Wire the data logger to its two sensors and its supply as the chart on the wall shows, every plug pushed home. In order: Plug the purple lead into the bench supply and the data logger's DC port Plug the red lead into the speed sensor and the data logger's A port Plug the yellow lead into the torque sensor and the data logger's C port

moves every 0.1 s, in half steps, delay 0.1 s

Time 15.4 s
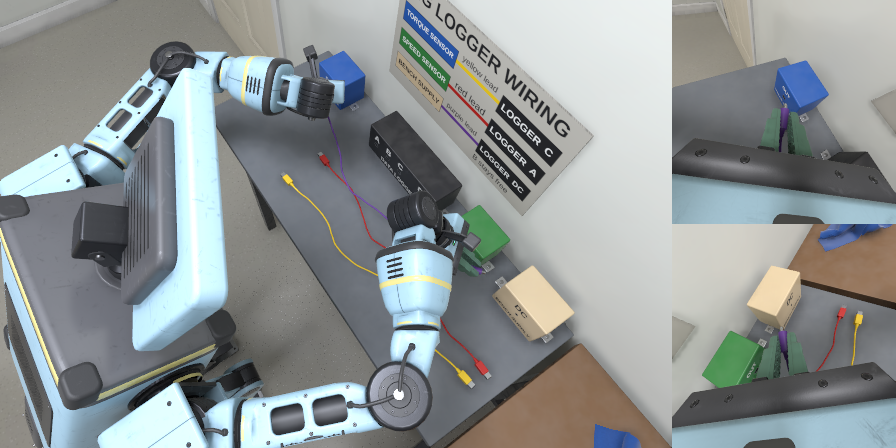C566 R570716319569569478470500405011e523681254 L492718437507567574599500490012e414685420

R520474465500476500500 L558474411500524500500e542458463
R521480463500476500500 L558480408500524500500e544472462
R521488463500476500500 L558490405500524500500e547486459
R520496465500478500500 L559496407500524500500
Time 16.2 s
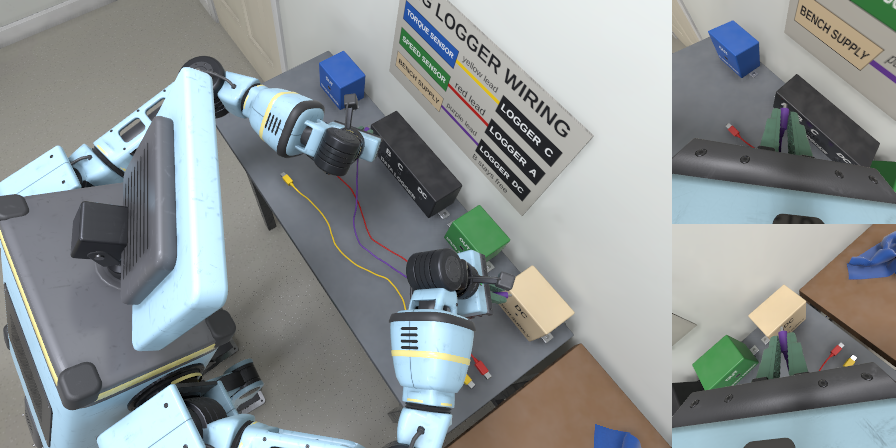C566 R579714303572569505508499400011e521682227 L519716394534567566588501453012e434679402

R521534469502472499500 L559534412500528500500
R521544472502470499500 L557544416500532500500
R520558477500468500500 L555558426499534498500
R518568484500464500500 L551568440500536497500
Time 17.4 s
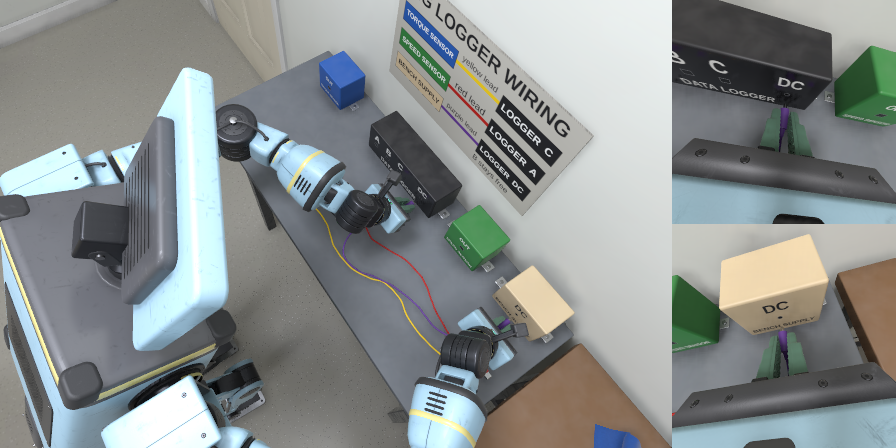C566 R590748299561568540555500416011e517697212 L542749372562567541555500416012e443698390

hold
hold
hold
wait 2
R501500502 L501500502
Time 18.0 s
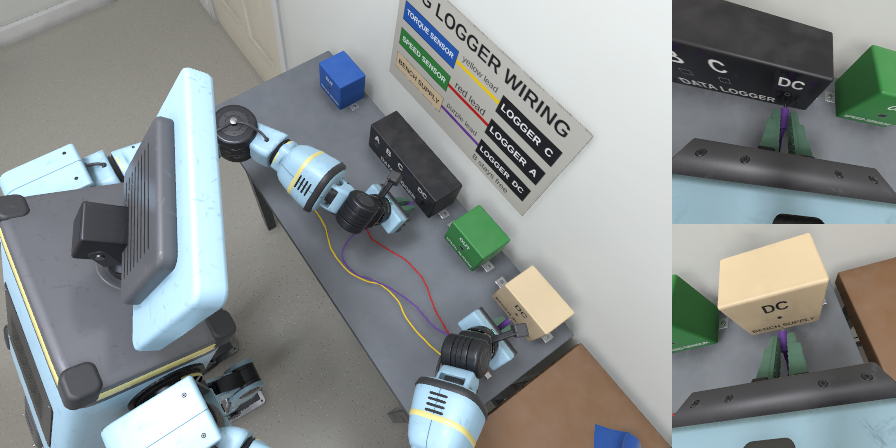C566 R590748299561569540555500416011e517697212 L542749372562567541555500416012e443698390

R507500505 L505498503500502500500
R509500508 L507498505
R509500508 L508498506
R508500506 L509500508
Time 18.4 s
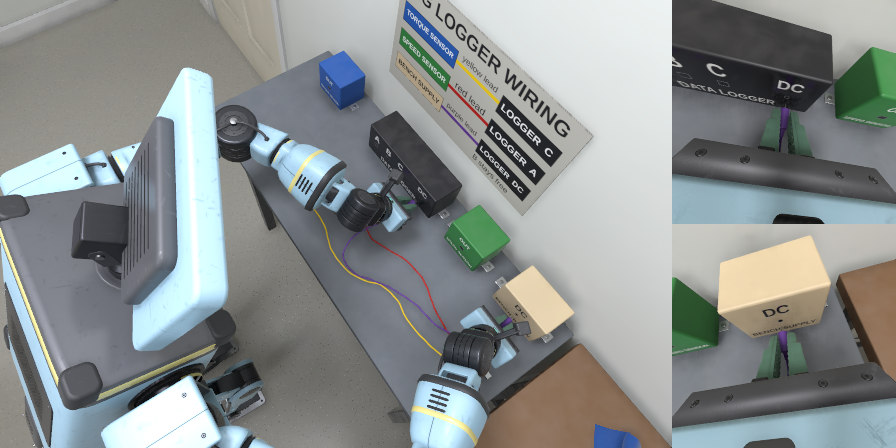C566 R592748301561569540555500416011e518698214 L544749374562567540554500416012e444698390

R510500505 L511500506
R510500505 L510500505
R511500506e506492513 L508500506
R509500508 L509500508
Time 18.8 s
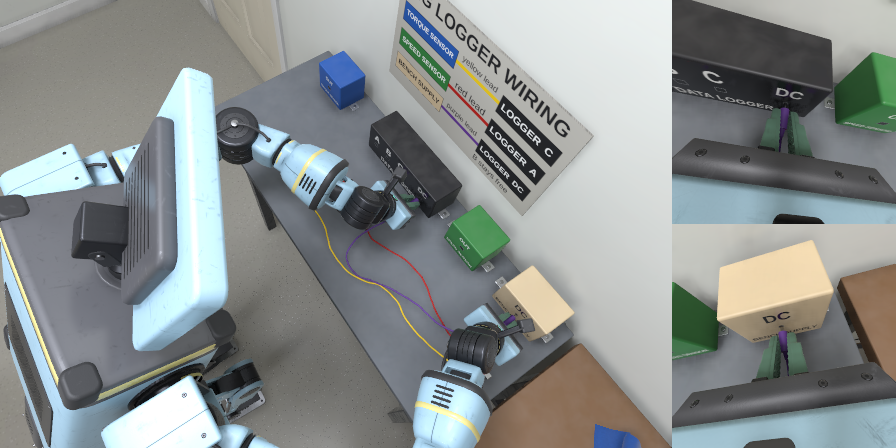C566 R594748302561569540555500416011e519697216 L546749375562567540554500416012e444699388

R511498506 L511498506
R512498508 L512498508
R515498508 L513498509
R516498510 L516498510
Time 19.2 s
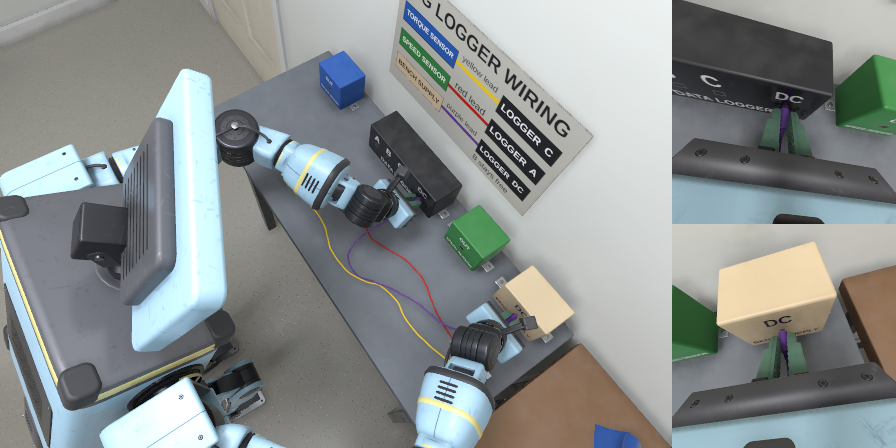C566 R595748303560570539555500416011e519697218 L547749375562568540554500416012e445699387

R518498511 L518498511
L513498509
R503500500502500499500 L501500502502500499500
hold
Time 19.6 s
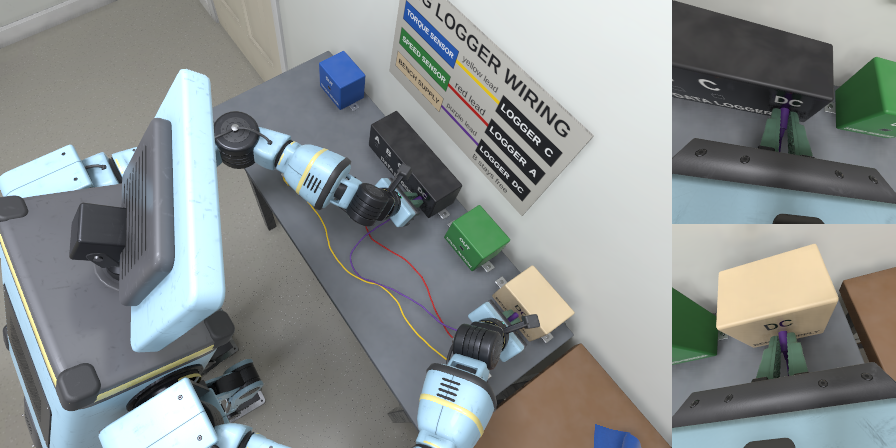C566 R595748303560570539555500416011e520697218 L547749376561568540554500416012e445699387

hold
hold
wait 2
R500498500500500497500 L500498500500500497500
R499498498 L497498500
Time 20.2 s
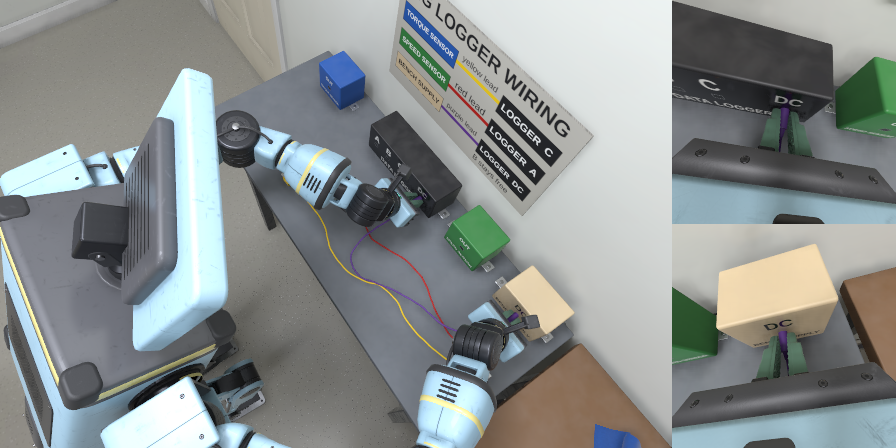C566 R595748303560569540555500416011e520697218 L547749376562568540554500416012e445699387

hold
hold
R499498498500500500540 L500498500501500502540
R500498500
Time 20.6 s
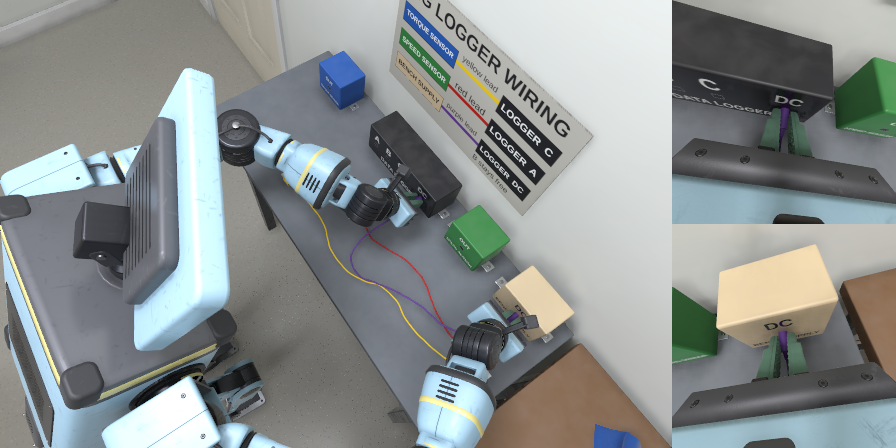C566 R595748303561569540555500417016e519697218 L547749376562567540554500416020e445699387

L500500500
L500500500
R495494497500502500500 L495494497500498500500
R488486492500506500500 L485486495500494500500
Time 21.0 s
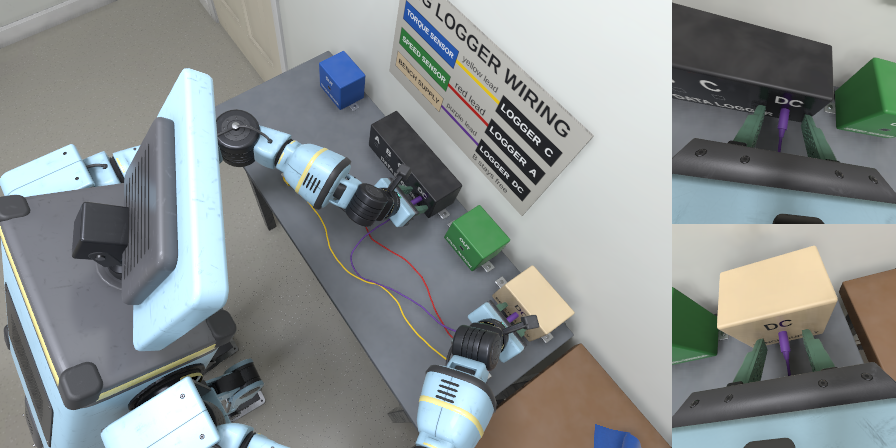C566 R595747303561569539555500416051e519697217 L547748376562567541554501416052e445699387

R485482486500518500500 L477482498500484500500
R487480482500530500500 L473482502500470500500
R489482481500536500500 L470482508499464498500
R489484481500538500500 L466484513498464501500
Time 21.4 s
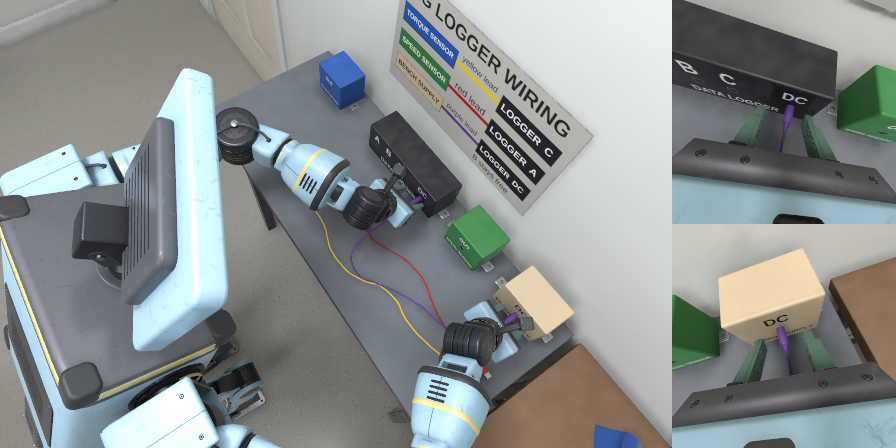C566 R592743299567569527537500407051e519696216 L541744376554567551569500428052e446697386

R490486482500536500500 L463486521498464501500
R490488482500536500500e506490516 L460488524498462501500
R490490479500538503500 L455490528498462501500
R489490478498538501500 L454490532498464501500
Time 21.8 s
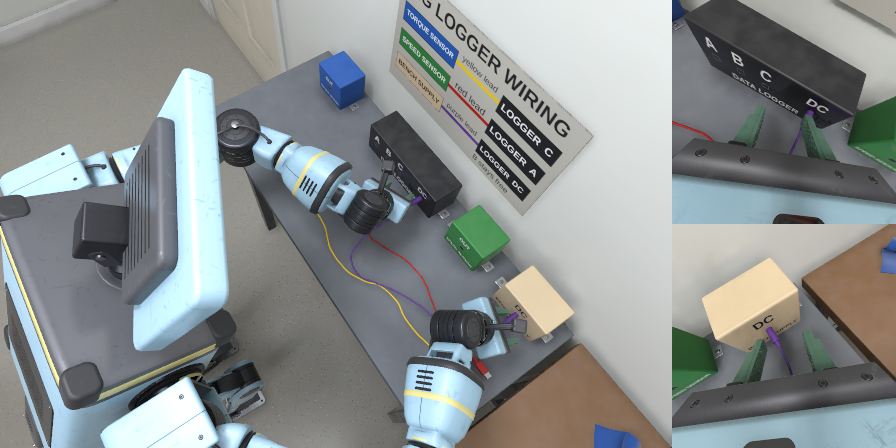C566 R590740295572569508511500401051e520695220 L533742381537568563586500449052e446696385

R488494476500538500500 L449492539500464500500
R486496475500538500500 L443494541500464500500
R485498473498538501500 L439496545498464501500
R485498473498538501500 L434498546498462501500e481486530
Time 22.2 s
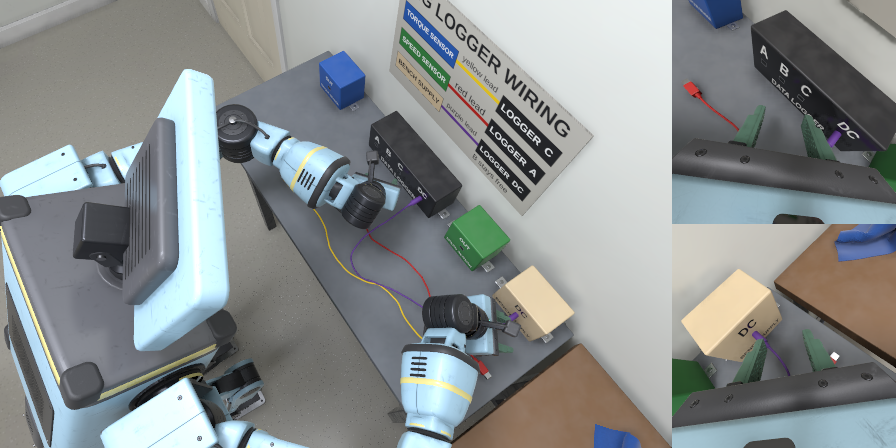C566 R587739289571569487482500402051e521695224 L521740390519569570596500474052e444695390

R484500472501538502500 L430500550498462501500e482474531
R482502470501538502500 L430502550500464500500e481466533
R481508472498536501500 L431508549498464501500e479470531
R482508473498538501500 L431508549497462500500e479470528
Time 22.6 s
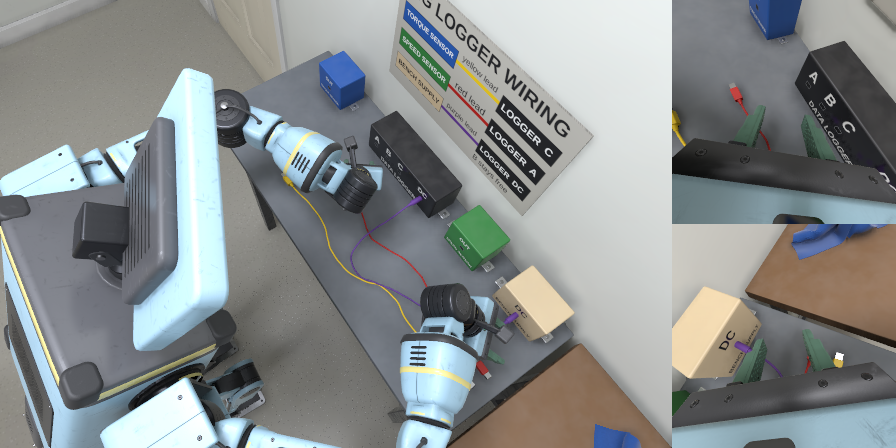C566 R583739283565569468456500410051e522695228 L506741400500569572600500501052e439689397

R482516473500538500500 L433516545497462500500e478468524
R482520476500536500500 L437520541497464500500e483476520
R485524476500532500500 L448522534498468501500e488484513
R487524482500528500500 L460522527498474501500e489488509
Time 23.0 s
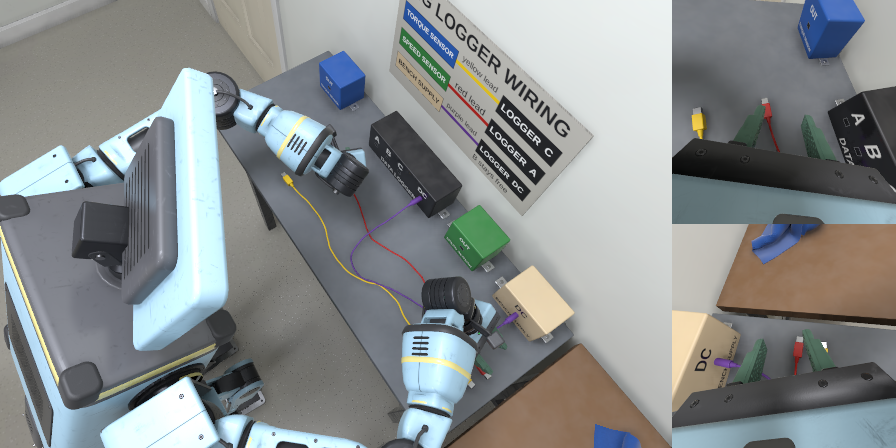C566 R579744278554569452434500425051e523697232 L492745409481570569596500527052e435684402

R492516488500520500500 L475514517500480500500e496488501
R495514494500512503500 L485514510500488500500e500498500
hold
hold
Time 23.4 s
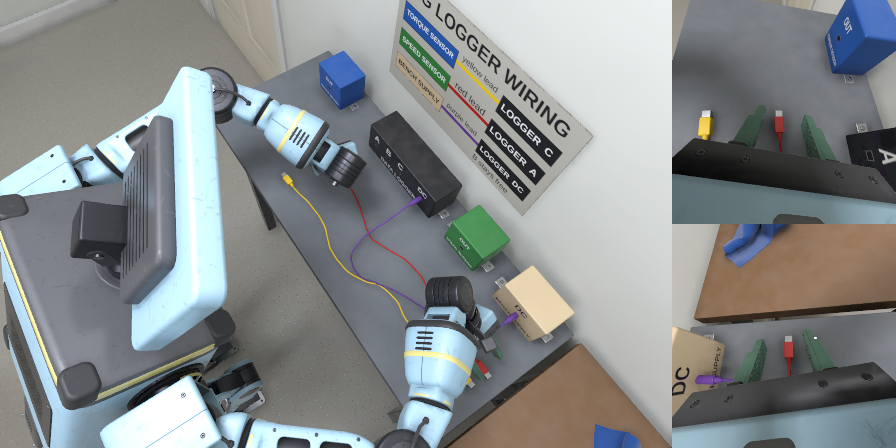C566 R578746276548570447426499433051e523699234 L488748412474570567593500536052e435683402

L499498498
R500500500
hold
hold
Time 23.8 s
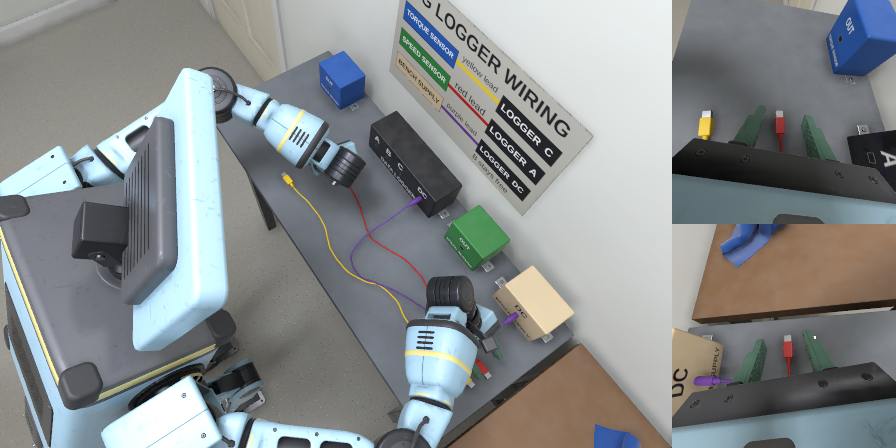C566 R578746276548570447426499433051e523699234 L488747412474570567593500536052e434683402

R500522500500500500484 L500522500497498500485
R501542502502502499500 L502544499
R501550502 L502550499
R501544502 L503544500
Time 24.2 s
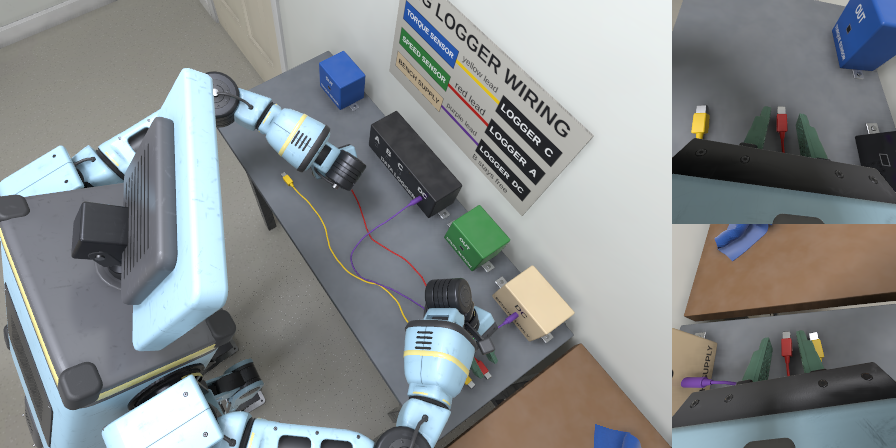C566 R578754276548570447425500433035e523702235 L488756412474571565593500537037e435687402

R500530500 L500530500
R500512500 L500514500
R500504500 L500504500499500498500
hold
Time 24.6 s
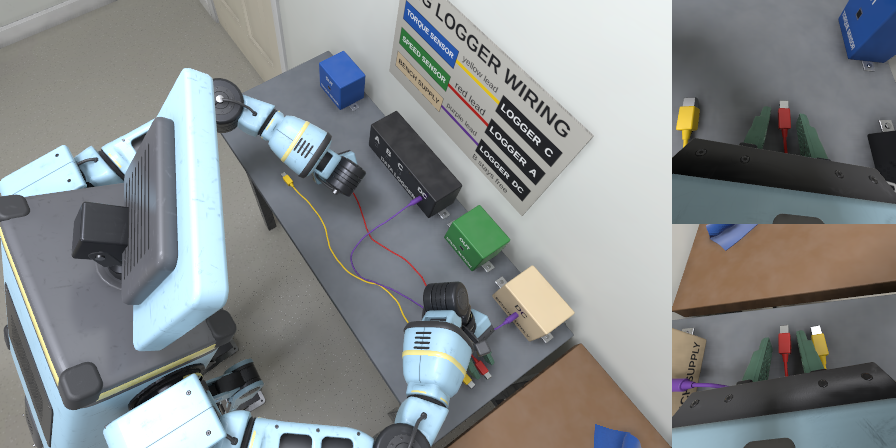C566 R578757276548570447425500433035e523704236 L488759411474571565593500537037e436690401

hold
R498502501500500500465 L502502499500500500463
R498504501
hold
hold
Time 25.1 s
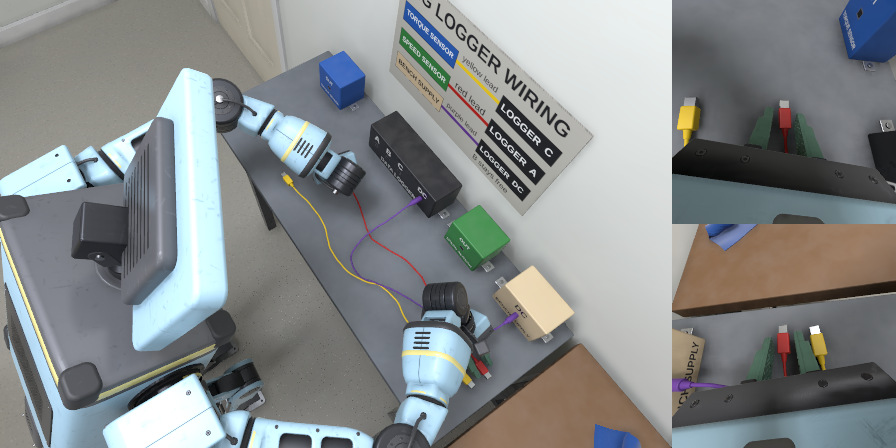C566 R578757276548570446425500434016e523704236 L488759411474571565593500537016e436690401

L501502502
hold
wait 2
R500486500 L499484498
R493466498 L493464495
